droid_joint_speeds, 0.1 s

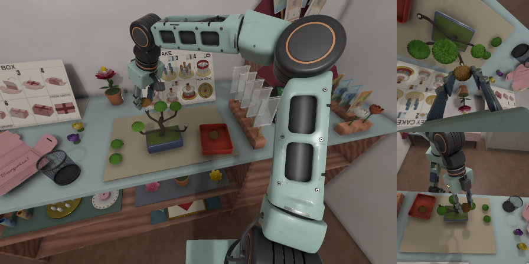R joints -162 -45 -101 87 -50 61 11, 540 341 238, 26 31 -92, -81 59 -3, 48. Torso joints 330. Camera 1 134 618, 70 -1 -72, -1 -100 0

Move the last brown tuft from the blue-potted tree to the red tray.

[0.17, 0.20, 0.20, -0.16, 0.20, 0.28, -0.05, 0.72, -0.001]
